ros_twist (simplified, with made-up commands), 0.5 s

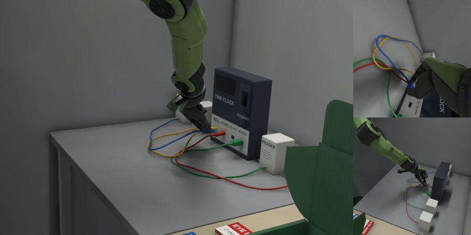R 320 -593 70, 16 -58 -80, 90 41 -12, 6, tips 13 31 124, 16 59 126, 7 45 64, -10 42 57. Base. Camera -959 -455 484, 96 -4 -29, -3 -100 4

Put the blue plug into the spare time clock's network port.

twist: {linear: {x: -0.030, y: -0.042, z: -0.029}, angular: {x: 0.13, y: -0.16, z: 0.15}}
gripper: {position: 0.000}
thumb: {thumb_x: 0.000, thumb_y: 0.000, thumb_z: 0.000}
index: {index_x: 0.000, index_y: 0.000, index_z: 0.000}
middle: {middle_x: 0.000, middle_y: 0.000, middle_z: 0.000}
ring: {ring_x: 0.000, ring_y: 0.000, ring_z: 0.000}
cmd_vel: {linear: {x: 0.000, y: 0.000}, angular: {z: 0.000}}
